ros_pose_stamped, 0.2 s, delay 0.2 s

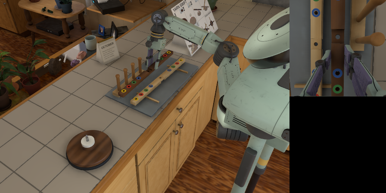R 763 -171 82, -3 25 -97, 99 12 0, 29. Base. Camera -13 738 869, 52 -56 -64, -75 -66 -3
pose: {position: {x: 0.7625, y: -0.1712, z: 0.0815}, orientation: {x: -0.659, y: -0.741, z: -0.086, w: 0.096}}
gripper: {position: 0.0293}
base: {forward: 0.0000, left: 0.0000, turn_left: 0.000}

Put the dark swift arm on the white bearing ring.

pose: {position: {x: 0.7489, y: -0.0798, z: 0.1224}, orientation: {x: -0.659, y: -0.741, z: -0.086, w: 0.097}}
gripper: {position: 0.0000}
